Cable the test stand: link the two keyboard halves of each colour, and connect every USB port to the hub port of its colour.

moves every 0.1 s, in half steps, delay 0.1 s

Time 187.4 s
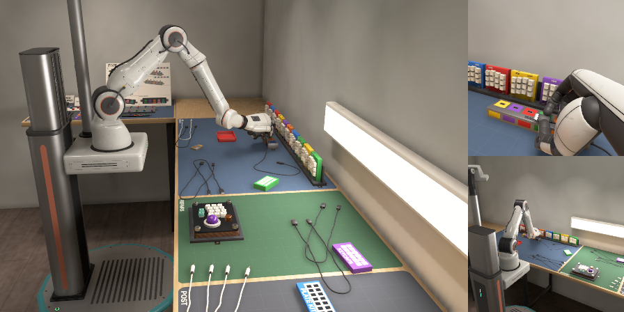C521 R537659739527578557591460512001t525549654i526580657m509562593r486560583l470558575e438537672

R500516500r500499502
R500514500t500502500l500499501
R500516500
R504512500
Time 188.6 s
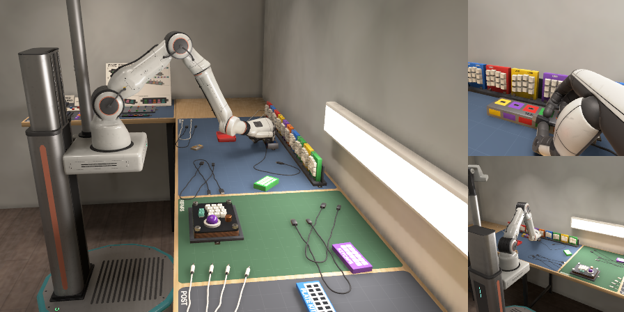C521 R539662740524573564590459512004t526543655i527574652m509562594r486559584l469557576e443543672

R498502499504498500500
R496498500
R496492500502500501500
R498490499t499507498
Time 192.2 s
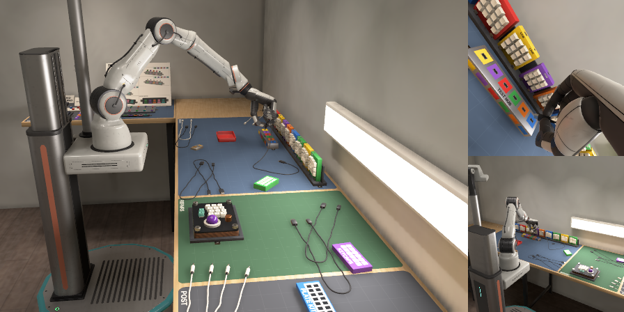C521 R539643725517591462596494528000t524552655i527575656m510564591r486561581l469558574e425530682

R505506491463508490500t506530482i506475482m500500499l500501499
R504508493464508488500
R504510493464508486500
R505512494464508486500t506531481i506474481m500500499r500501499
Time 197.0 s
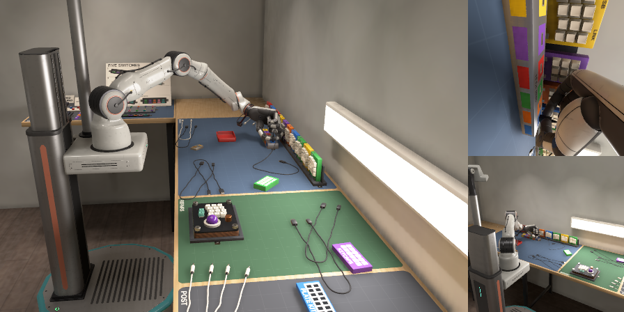C521 R547658719520552417598495521000t522552655i526576656m510564589r486562579l468560572e437566704

R497496496
R497494496
hold
hold
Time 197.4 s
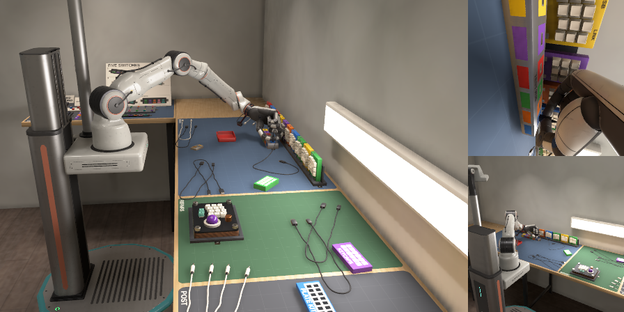C521 R547658719520552417598496521000t522552655i527576656m510564589r486562579l468560572e437565703

R496496495498494499500t503516492i503485492
R495498497498486499500t499500500i500499500
R495498497500482500500t500499500i500501500
R494500495502482501500t500498500i500502500
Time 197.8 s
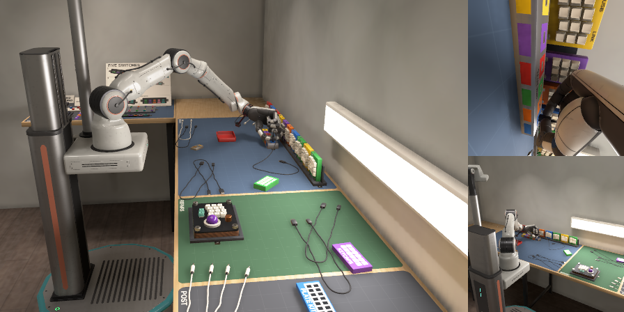C521 R547657719525551418596496527000t522551655i526577657m510564589r486562579l468560572e437563703

R496498495502484501500t500498500i500501499
R495498497500488500500t500497500i500501499
R494496503t501497500i500505499m500498506r500498505l501498505
R491494513t501500500i499506500m499499508
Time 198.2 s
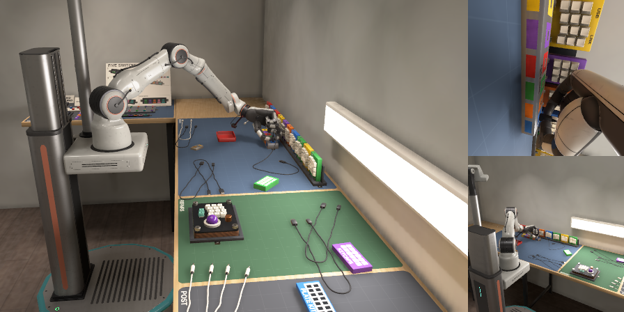C521 R547658719533551421593496537002t522549655i526581657m510564589r486562579l468559572e435557701

R484488523t501501500i499505500m499500508r500497509l501497508
R476482528i499501500m499500509r500500506l500499505
R469468538t501500500m500500503r500501505l500500504
R464462542i500498500m500500503r500500503l501500502
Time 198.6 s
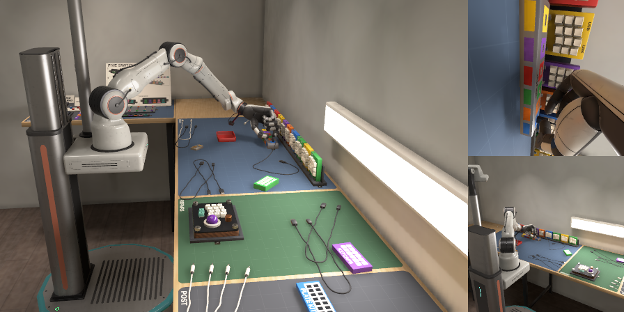C521 R543655725534551421593496537004t523549655i525586657m509562601r486559589l469556581e433556702

R474474529m500500503l501500502
R491490509m500500503r500499502l501500502
Rm500500503r500499502l500500502
R500498496m500500503
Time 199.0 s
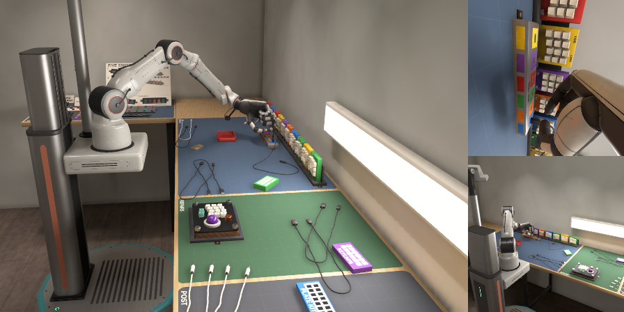C521 R539651730534551421593496537003t524549655i525585657m509562603r486559592l470556583e429554704

Rm500500502r500499501l501499501 E498499
Rr500499501 E481496
E452489
E419481
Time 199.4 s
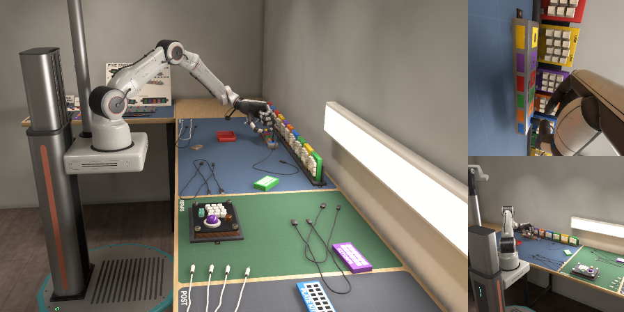C521 R539651730533551421593496537003t524549655i525585657m509562605r486557593l470555585e429554704

E397476
E393475
E411479
E443487
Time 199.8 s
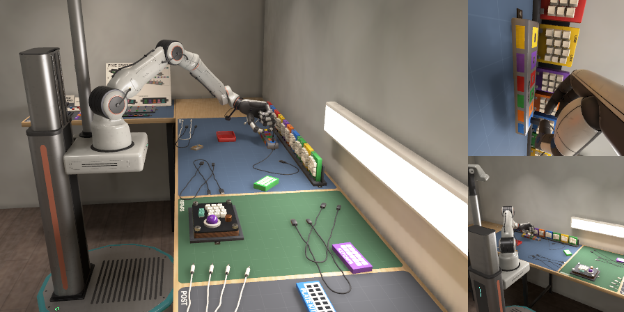C521 R539651730533551421593496537003t524549655i525585657m509562605r486557594l470555585e430554704

hold
hold
hold
hold
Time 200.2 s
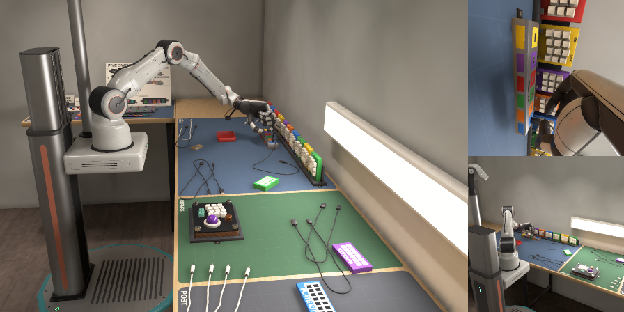C521 R539651730533551421593496537003t524549655i525585657m509562605r486557594l470555585e430554704

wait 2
R491480491502500500500t500503500i500497500
R482464484504504500500t500505500i500495500
R474458471514512496500i501495500
R469462462521518491500t500504500i501494500
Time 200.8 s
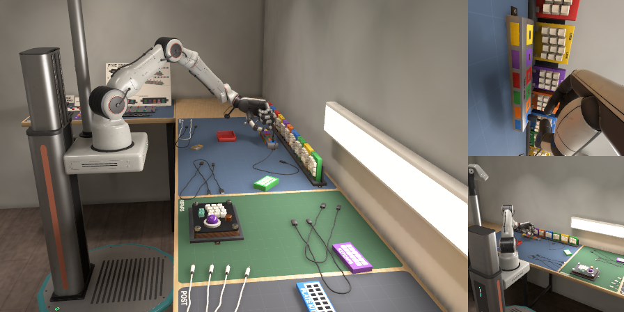C521 R538647729533552421593495536000t524551655i525583657m509562605r486557594l470555585e428550703

R468464456525522489500t500503500i501494500
R470470455525524491500t500504499i500494499
R474476455525526491500t500504499
R476478453527526491500t500502498i500497498
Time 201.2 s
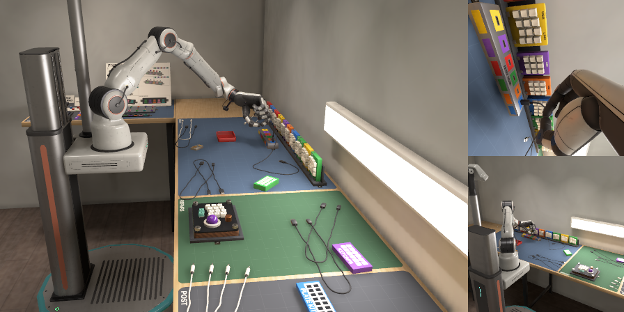C521 R531641720526564428596483520000t524556655i526576657m509562605r486557594l470555585e424539696

R480482452527526491500t502511494i503488493m500500497r500500497l500501498
R484484454525526491500t502508496i502491495m500499495r500500496l501501496
R488488455525524491500t501502499i500497499m500500495r500500496
R490490455525524489500t500499500i499500500m500500495r500500496l501501496
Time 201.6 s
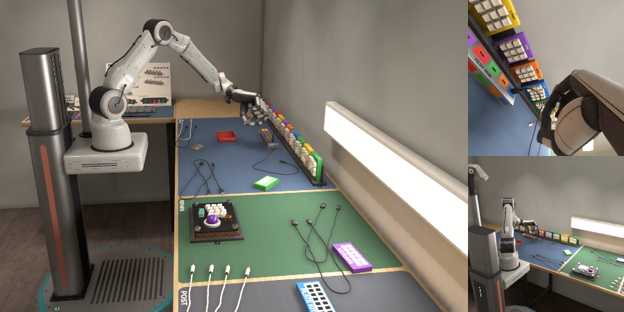C521 R527637711519576438596474498000t525558654i528573656m509561602r486557591l470556582e420532690

R494492454525526491500m500500495r500500496l500500497
R497492456525524491500m500500496r499501496l500500497
R501494456525524491500m500501498l500501498
R502498455525524489500m500501500r499502499l500501499
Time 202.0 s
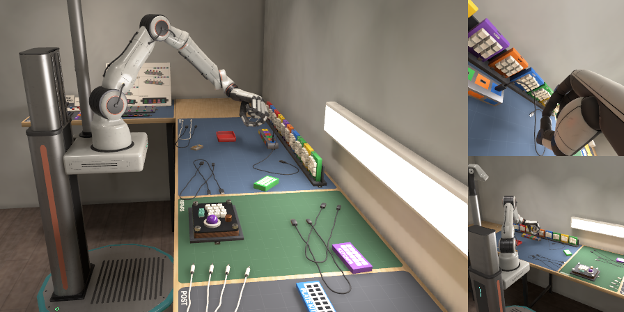C521 R525636703516586452592469475000t524556654i527574656m509561596r486557586l470557578e419527683

R506500455525524489500r500501500
R511500458525524491500m500500501
R513502458525524491500l501499501
R515504458525522489500
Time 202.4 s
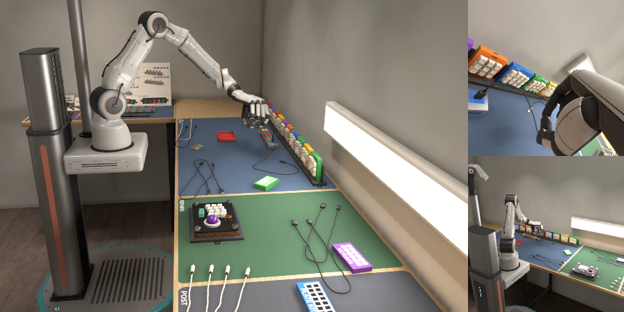C521 R527637694515593467583469453000t524556654i527574656m509562596r486558585l469558577e419524678

R519506457527522489500
R523508457527524489500t500502499i499498499
R527510458527524489500
R529512460525522489500i500498499
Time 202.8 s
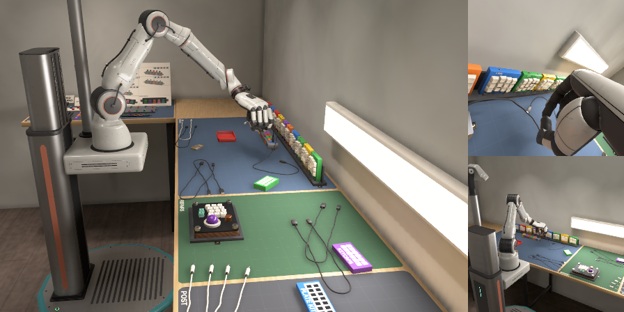C521 R532639686519597484570475433000t524556654i527574656m509562596r486558585l470557578e420523673

R533514460525522489500
R535518461527524489500
R540522463527524489500
R544524464525522489500
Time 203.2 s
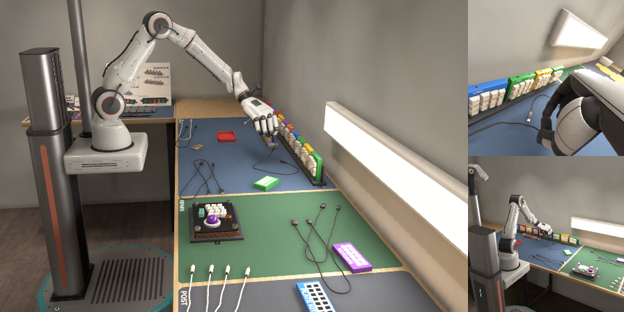C521 R540643679525597499555485418000t524556654i527574656m509562596r486558585l470557578e425525669

R548530464525522489500
R548534468523522489500
R541538475515514492500
R528534484
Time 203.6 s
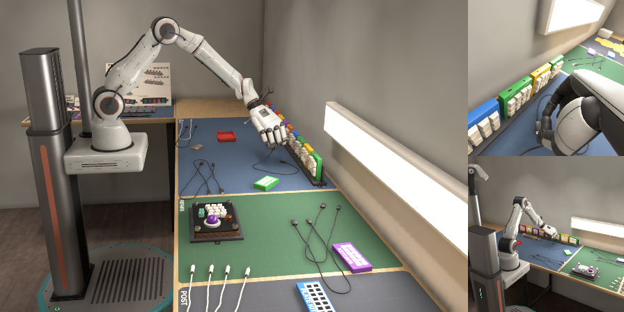C521 R551650672533593513540498408000t524556654i527574656m509562596r486558585l470557578e433530666

R513518492
R502504498
hold
hold
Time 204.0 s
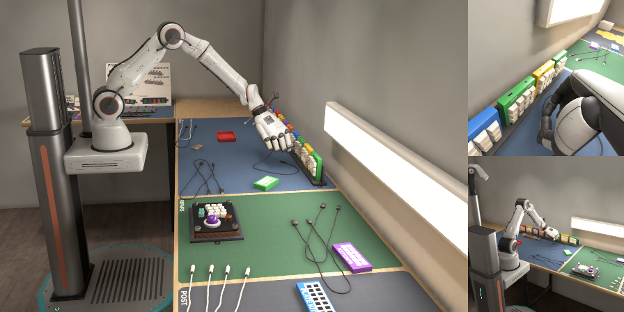C521 R555655670535593514538500408000t524556654i527574656m509562596r486558585l470557578e437534666

hold
R498498500
hold
R498498502
hold
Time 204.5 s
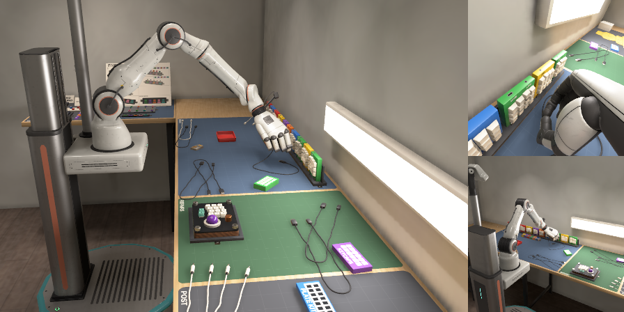C521 R555655670535593514538500408000t524556654i527574656m509562596r486558585l470557578e437534666

hold
hold
R521520503
R539540509
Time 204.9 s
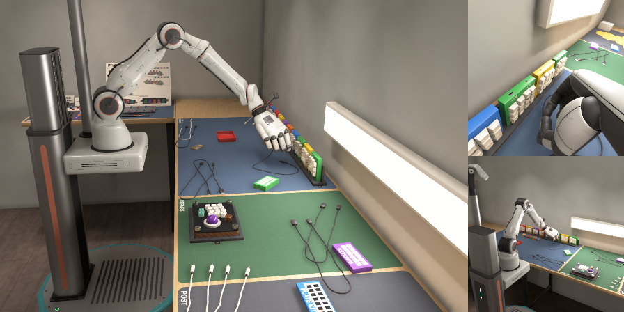C521 R555655671535593514538500408000t524556654i527574656m509562596r486558585l470557578e437534666

R535550510500500502500
R519540506
R504530501
R500520500
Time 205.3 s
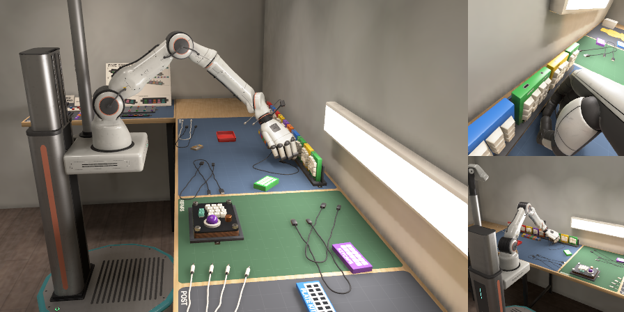C521 R562665673534593514538500408000t524556654i527574656m509562596r486558585l470557578e444543668

R498510498
R498504498
R489500493
R481500490
